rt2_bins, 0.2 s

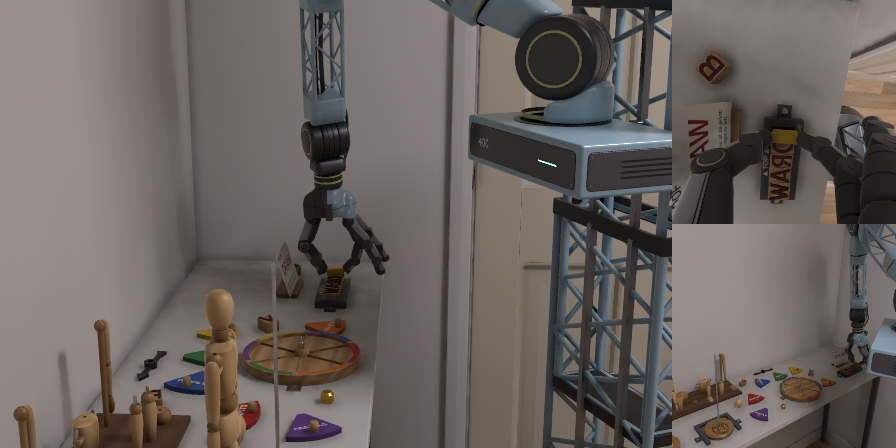R 300 -480 56, -9 -8 -99, -93 37 6, 31, tips 0 -28 176, 30 107 171, 0 26 178, -30 98 175. Camera 947 1395 647, -32 -92 -25, -94 33 -1

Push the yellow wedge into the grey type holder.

0 128 128 123 128 128 128 228 128 128 128 128 125 129 128 128 128 128 128 128
